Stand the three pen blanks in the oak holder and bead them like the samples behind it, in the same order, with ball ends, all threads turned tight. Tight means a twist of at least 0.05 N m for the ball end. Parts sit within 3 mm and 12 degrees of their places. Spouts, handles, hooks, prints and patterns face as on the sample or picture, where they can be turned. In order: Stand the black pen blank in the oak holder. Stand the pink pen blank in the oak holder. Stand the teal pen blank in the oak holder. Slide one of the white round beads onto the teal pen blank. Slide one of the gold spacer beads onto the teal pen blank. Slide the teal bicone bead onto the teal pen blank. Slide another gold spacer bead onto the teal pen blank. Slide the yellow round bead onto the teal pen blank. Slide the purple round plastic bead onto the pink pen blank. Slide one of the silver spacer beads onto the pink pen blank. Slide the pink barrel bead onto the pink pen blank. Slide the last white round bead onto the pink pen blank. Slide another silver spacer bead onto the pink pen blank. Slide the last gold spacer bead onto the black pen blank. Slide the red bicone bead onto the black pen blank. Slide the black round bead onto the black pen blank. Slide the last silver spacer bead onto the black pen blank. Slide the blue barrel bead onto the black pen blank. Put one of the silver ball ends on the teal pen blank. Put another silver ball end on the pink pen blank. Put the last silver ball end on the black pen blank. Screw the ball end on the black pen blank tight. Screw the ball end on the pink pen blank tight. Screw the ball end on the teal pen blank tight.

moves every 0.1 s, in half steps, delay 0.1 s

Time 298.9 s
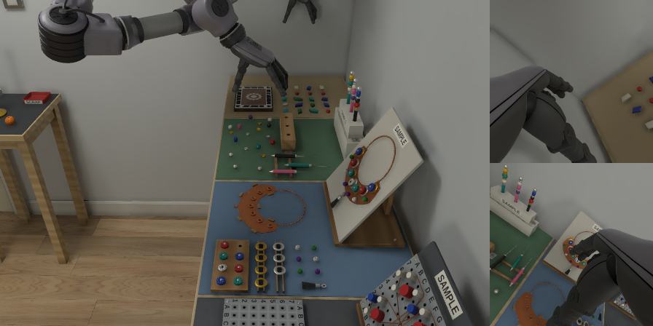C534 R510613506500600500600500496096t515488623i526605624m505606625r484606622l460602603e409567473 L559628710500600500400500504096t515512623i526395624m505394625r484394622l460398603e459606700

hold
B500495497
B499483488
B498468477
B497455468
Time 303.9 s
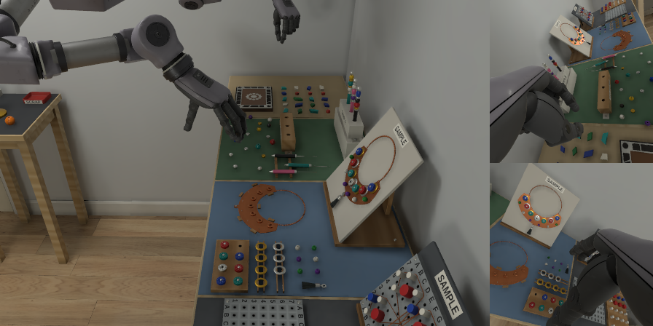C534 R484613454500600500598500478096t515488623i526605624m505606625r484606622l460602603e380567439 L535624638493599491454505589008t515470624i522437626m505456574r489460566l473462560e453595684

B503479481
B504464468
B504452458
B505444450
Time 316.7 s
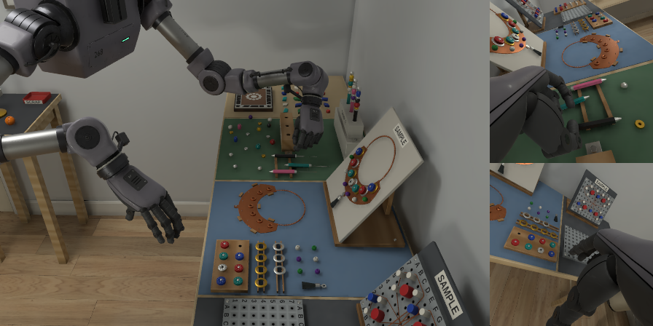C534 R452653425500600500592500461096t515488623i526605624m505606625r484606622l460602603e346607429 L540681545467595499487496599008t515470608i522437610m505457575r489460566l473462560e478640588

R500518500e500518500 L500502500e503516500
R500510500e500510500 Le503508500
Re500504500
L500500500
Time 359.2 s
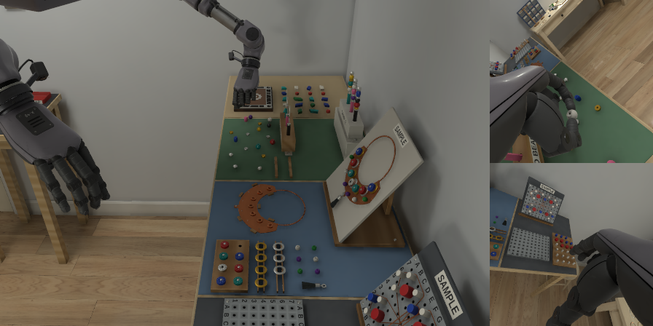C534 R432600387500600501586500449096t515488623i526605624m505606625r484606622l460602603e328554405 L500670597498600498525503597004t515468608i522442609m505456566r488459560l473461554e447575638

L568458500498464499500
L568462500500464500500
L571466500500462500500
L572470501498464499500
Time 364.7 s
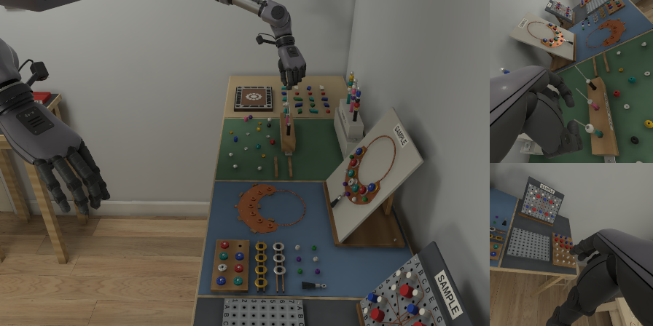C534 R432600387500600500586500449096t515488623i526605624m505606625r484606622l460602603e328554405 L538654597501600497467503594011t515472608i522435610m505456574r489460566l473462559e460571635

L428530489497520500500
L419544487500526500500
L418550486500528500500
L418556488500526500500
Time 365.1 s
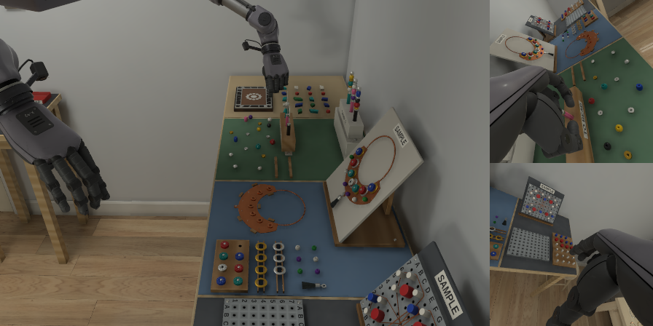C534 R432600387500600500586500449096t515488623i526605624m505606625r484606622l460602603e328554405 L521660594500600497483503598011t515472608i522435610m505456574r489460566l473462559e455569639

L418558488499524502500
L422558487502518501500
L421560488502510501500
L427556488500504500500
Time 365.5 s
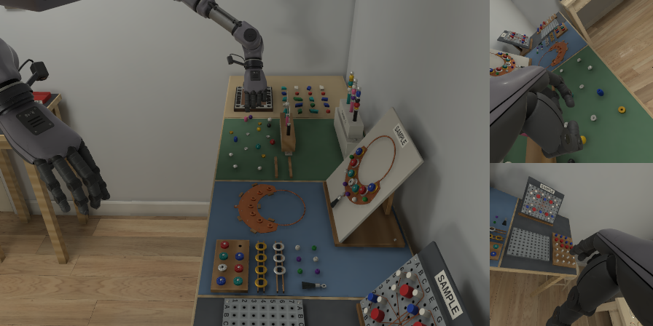C534 R432600387500600500586500449096t515488623i526605624m505606625r484606622l460602603e328554405 L505671592500600497498503600011t515472608i522435610m505456574r489460566l473462559e446576637

L438548492
L454536493
L471524497
L486512498
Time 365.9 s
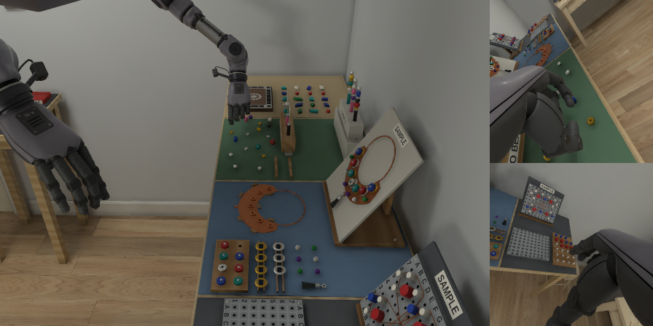C534 R432600387500600500586500449096t515488623i526605624m505606625r484606622l460602603e328554405 L491683590500600497500503600011t515472608i522435610m505456574r489460566l473462559e436582634

hold
L498500499
hold
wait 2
L500512500
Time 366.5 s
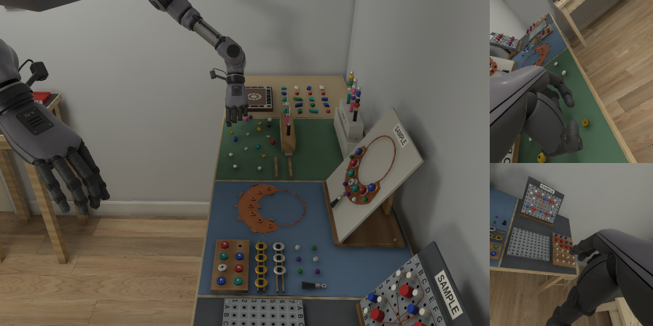C534 R432600387500600500586500449096t515488623i526605624m505606625r484606622l460602603e328554405 L490684590500600497500503600011t515472608i522435610m505456574r489460566l473462559e434583634

L500526500
L501536498
L501540498
L501532498
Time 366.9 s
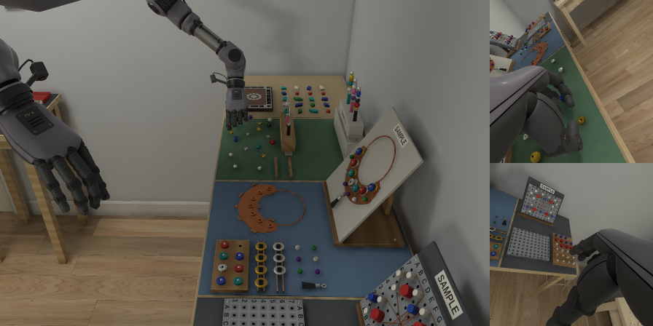C534 R432600387500600500586500449096t515488623i526605624m505606625r484606622l460602603e328554405 L490689590500600497500503600011t515472608i522435610m505456574r489460566l473462559e434587630

L500522500
L499510502
hold
hold
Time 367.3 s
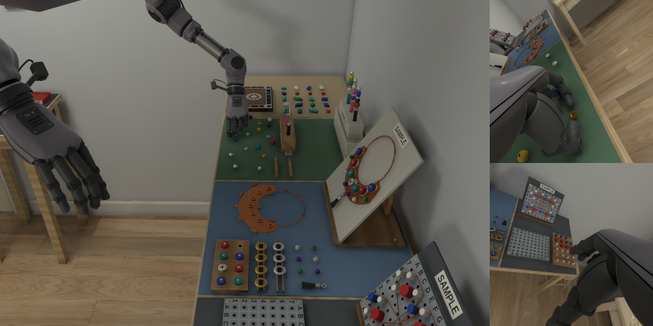C534 R432600387500600500586500449096t515488623i526605624m505606625r484606622l460602603e328554405 L490694590500600497500503600011t515472608i522435610m505456574r489460566l473462559e435591625

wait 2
Lt500499500i500502500
L500500500499500502500t500496500i499505500
hold
Lt500496500i499505500
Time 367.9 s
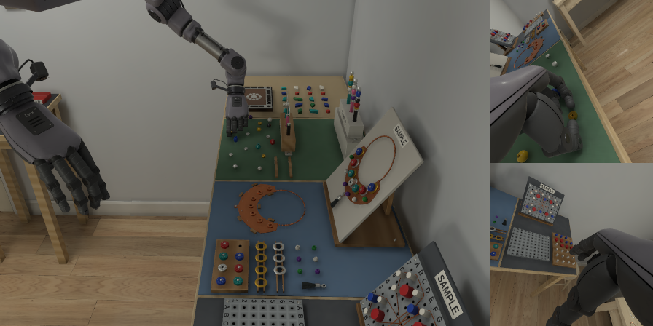C534 R432600387500600500586500449096t515488623i526605624m505606625r484606622l460602603e328554405 L490694590499600496499504600007t515470608i522438610m505456574r489460566l473462559e435591625

Li499505500
Lt500498500i499505500
Lt500497500i499506500
Lt501500499i500502498
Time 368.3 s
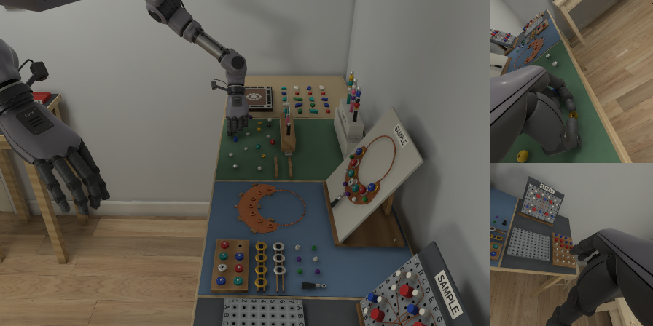C534 R432600387500600500586500449096t515488623i526605624m505606625r484606622l460602603e328554405 L490694590499600496500504600002t515467609i522444610m505456574r489460566l473462559e435591625

L500498500t501498498i500502497m500500497r500500497l500500498
L500486500
L503470500t501495499i500504499m500500497r500500497l500500497
L513452503m500500497r500500497
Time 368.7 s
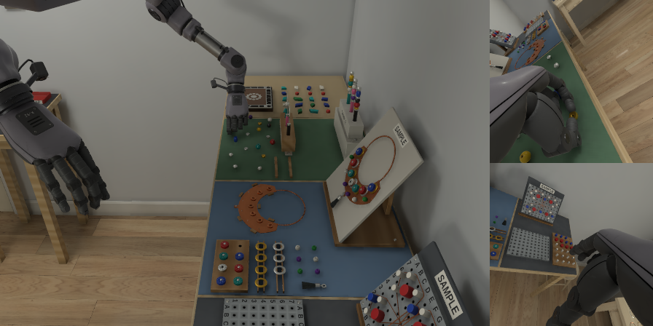C534 R432600387500600500586500449096t515488623i526605624m505606625r484606622l460602603e328554405 L490691589499600497500503600002t515467608i522444609m505456571r489460563l473462557e435590626

L527440505m500500497l500500498
L550434509m500500497r500499497l500499498
L569432511
L578436510
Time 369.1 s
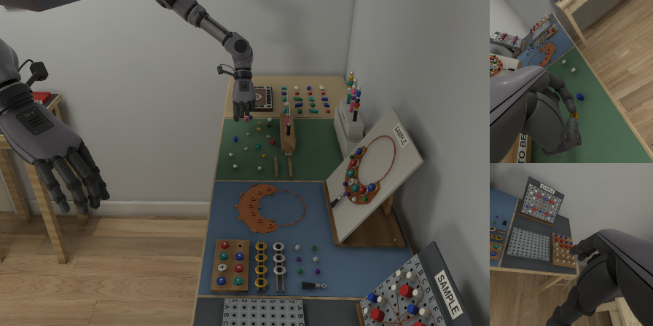C534 R432600387500600500586500449096t515488623i526605624m505606625r484606622l460602603e328554405 L496680591499600497500503600002t515467609i522444610m505456568r489459561l473462555e439582634

L582440512
L586444513
L588446514
L589448512
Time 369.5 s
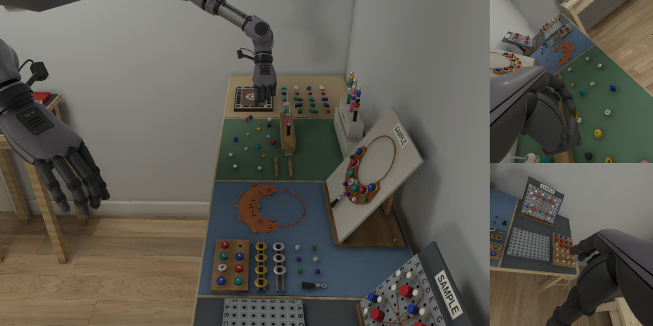C534 R432600387500600500586500449096t515488623i526605624m505606625r484606622l460602603e328554405 L516665593499600496500504600001t515467609i522444610m505456567r488459559l473462554e451576636

L586452513
L576460512
L565466510
L546476505
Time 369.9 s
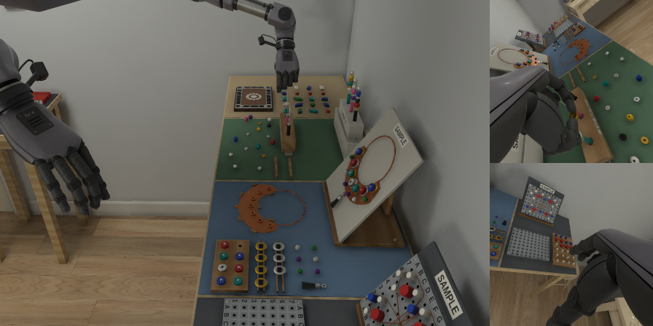C534 R432600387500600500586500449096t515488623i526605624m505606625r484606622l460602603e328554405 L534655596499600496500504600001t515467609i522444610m505456567r488459559l473462554e463576630

L526488503
L512496502
L504498501
hold
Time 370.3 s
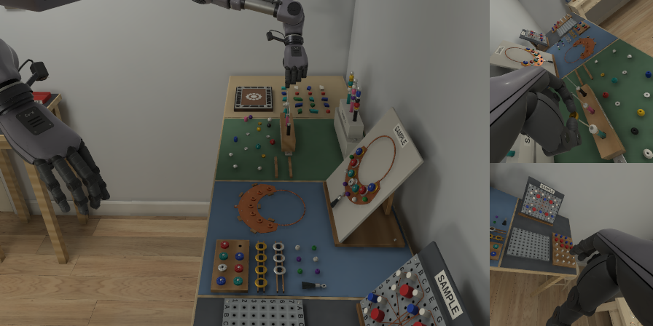C534 R432600387500600500586500449096t515488623i526605624m505606625r484606622l460602603e328554405 L539653597499600496500504600001t515467609i522444610m505456567r488459559l473462554e468576626

hold
hold
hold
L502500501
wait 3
L500508500
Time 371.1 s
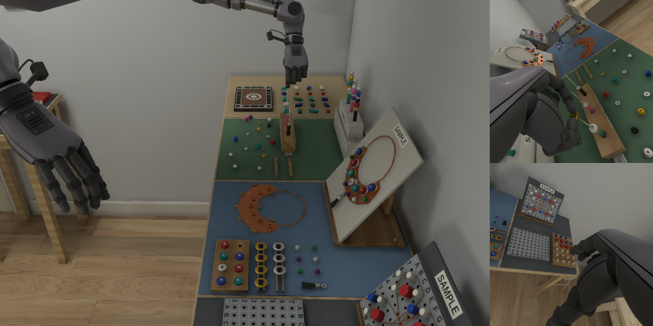C534 R432600387500600500586500449096t515488623i526605624m505606625r484606622l460602603e328554405 L539653597499600496500504600001t515467609i522444610m505456567r488459559l473462554e468576626

L500516500
L498518499
L498518499
L500522500
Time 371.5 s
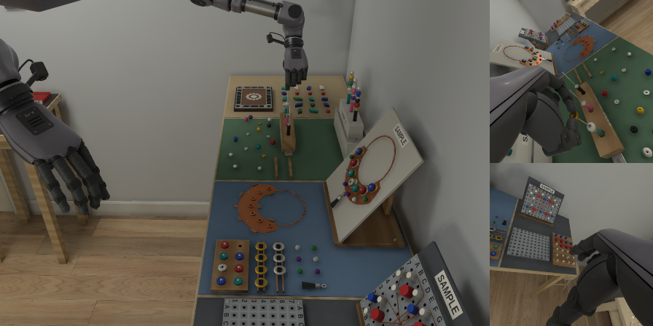C534 R432600387500600500586500449096t515488623i526605624m505606625r484606622l460602603e328554405 L539655597499600496499504600001t515467609i522444610m505456567r488459559l473462554e468578624

L502528501
L501538498
L501544498
L500538500
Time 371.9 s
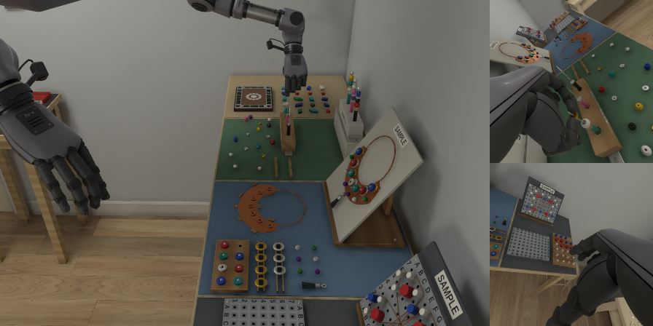C534 R432600387500600500586500449096t515488623i526605624m505606625r484606622l460602603e328554405 L539662597499600496500504600001t515467609i522444610m505456567r488459559l473462554e470582619

L500526500
L500512500
hold
Lt500496498m500500499l500499499
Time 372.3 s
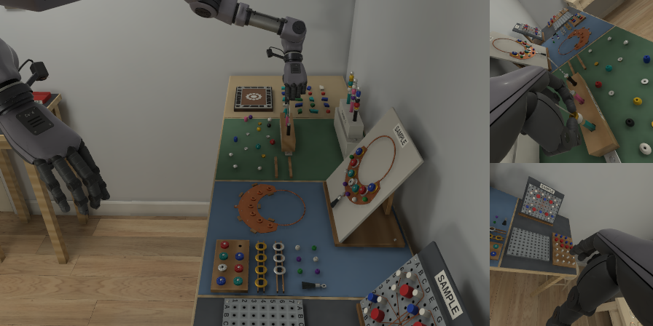C534 R432600387500600500586500449096t515488623i526605624m505606625r484606622l460602603e328554405 L539667597499600496500504600001t515467609i522444610m505456567r488459559l473462554e472584614

hold
hold
Lt501497499
Lt500499499i500502499
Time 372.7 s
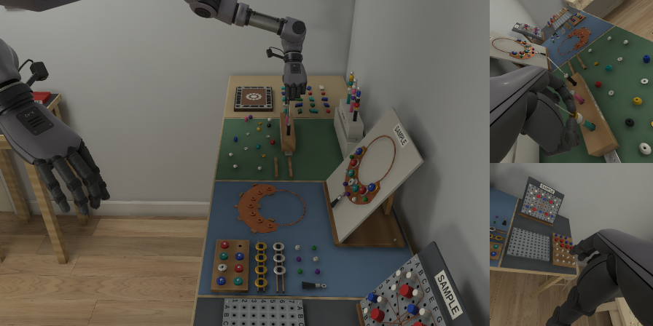C534 R432600387500600500586500449096t515488623i526605624m505606625r484606622l460602603e328554405 L539668597499600496500504600001t515467609i522444610m505456566r488459559l472461553e472584614

Lt501500500i500499500
Lt500501500
Lt500501500
Lt500502500i500499500
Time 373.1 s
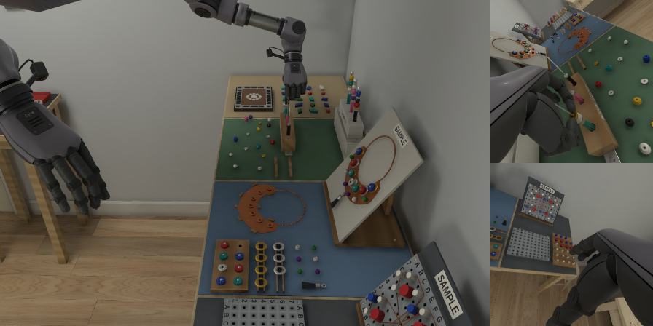C534 R432600387500600500586500449096t515488623i526605624m505606625r484606622l460602603e328554405 L539668597499600496500504600002t515467609i522443610m505456566r488459559l472461553e472584614

Lt500503500i500497500
Lt500506500i501492500m500500502r500500501l500501501
Lt500508500i501490500m500500505r500501504l500501504
Lt501505500m500500506r500501505
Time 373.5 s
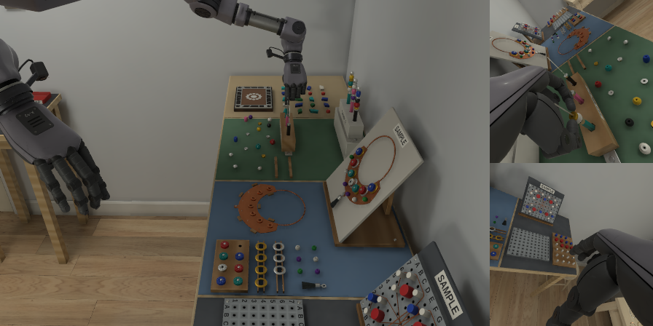C534 R432600387500600500586500449096t515488623i526605624m505606625r484606622l460602603e328554405 L539668597499600496500504600007t515471608i522440610m505456567r488459560l473461554e472584614

Lt500501500i500497499m500500505r500501505l500501504
Lt500499500
Lt500499500m500500502l500501502
hold
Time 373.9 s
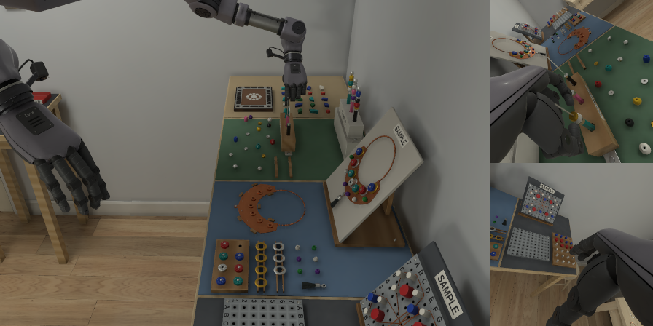C534 R432600387500600500586500449096t515488623i526605624m505606625r484606622l460602603e328554405 L539668597499600496500504600015t515475608i523433609m505457574r489460566l473463559e472584614

hold
L500498500
hold
L500488500
L500474500
L502454501
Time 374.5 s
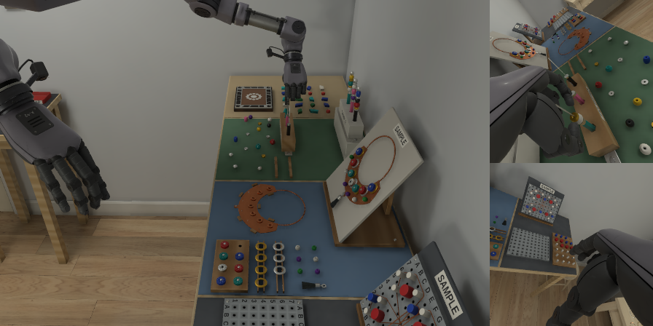C534 R432600387500600500586500449096t515488623i526605624m505606625r484606622l460602603e328554405 L539666597499600496500504600015t515474608i523433609m505456574r489460566l473463559e471584615

L502438501
L495444496500502500500
L488462487500506500500
L476490469500512500500
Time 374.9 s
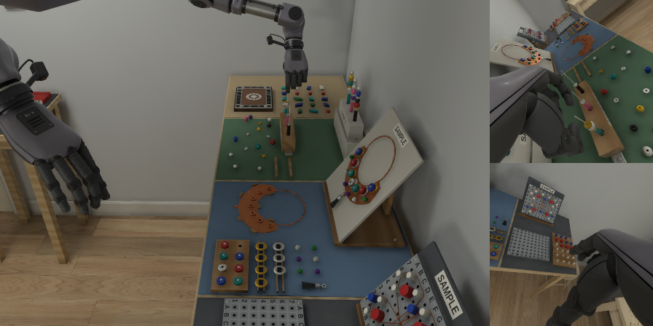C534 R432600387500600500586500449096t515488623i526605624m505606625r484606622l460602603e328554405 L539656597499600497500503600015t515474608i523433609m505456574r489460566l473463559e468578624

L465512455500516500500
L454534440499522502500
L449548433499528502500
L449556431498530499500
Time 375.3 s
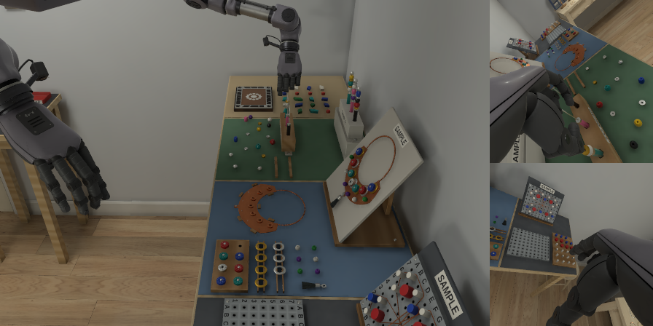C534 R432600387500600500586500449096t515488623i526605624m505606625r484606622l460602603e328554405 L533655589499600497510503600015t515474608i523433609m505456574r489460566l473463559e464581624

L450560435500528500500
L451566437500522500500
L455566441500512500500
L459560450
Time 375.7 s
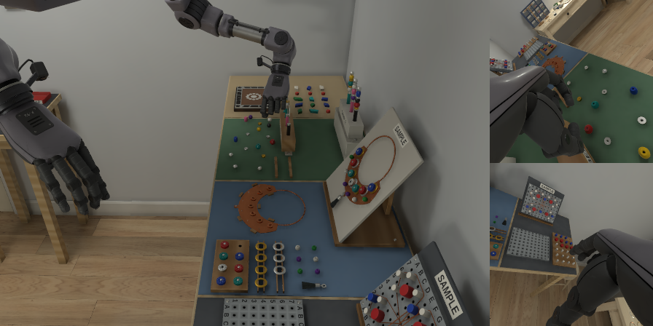C534 R432600387500600500586500449096t515488623i526605624m505606625r484606622l460602603e328554405 L522668575498600497530503595015t515474608i523433609m505456574r489460566l473463559e459594611

L466556456
L478544471
L487528484
L495512496
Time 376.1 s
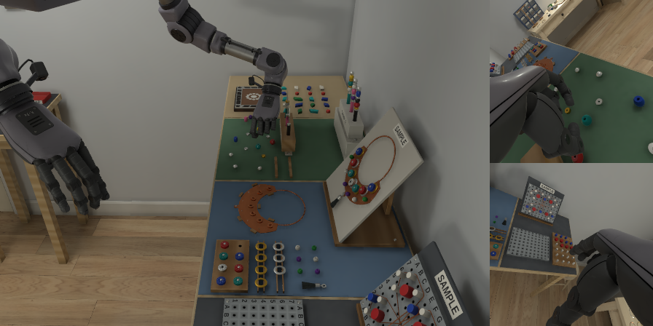C534 R432600387500600500586500449096t515488623i526605624m505606625r484606622l460602603e328554405 L513681564498600497534504594015t515474608i523433609m505456574r489460566l473463559e454601601

L498504499
hold
hold
hold
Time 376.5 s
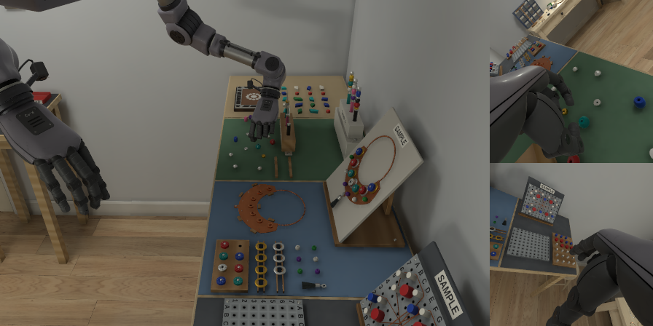C534 R432600387500600500586500449096t515488623i526605624m505606625r484606622l460602603e328554405 L512684563498600497534503594015t515474608i523433609m505456574r489460566l473463559e454601600

L500512500
L500526500
L501536498500502500500
L502540501
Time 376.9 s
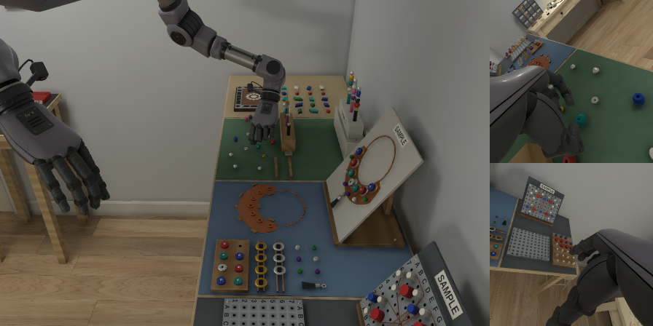C534 R432600387500600500586500449096t515488623i526605624m505606625r484606622l460602603e328554405 L512687563498600497534504594015t515474608i523433609m505456574r489460566l473463559e455602598

L500532500
L498520499
L500510500
hold
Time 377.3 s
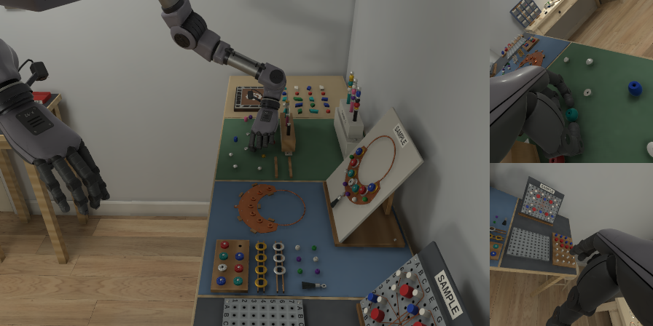C534 R432600387500600500586500449096t515488623i526605624m505606625r484606622l460602603e328554405 L512694563498600497534504594015t515474608i523433609m505456574r489460566l473463559e458602593

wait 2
Lt500499500i500501500
Lt500496500i499505500
hold
Lt500496500i499505500
Li499505500
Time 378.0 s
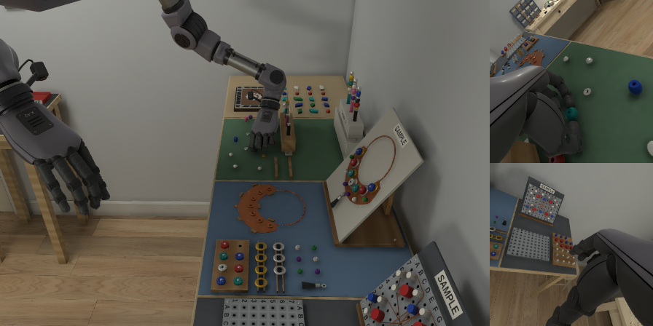C534 R432600387500600500586500449096t515488623i526605624m505606625r484606622l460602603e328554405 L512694563498600497534503594010t515472608i522437609m505456574r489460566l473463559e459602592

Lt500498500i499505500
Lt500501499i500501499
Lt501499498i500502498m500500497r500500498l500499498
L500498500i500501498r500500497l500500497
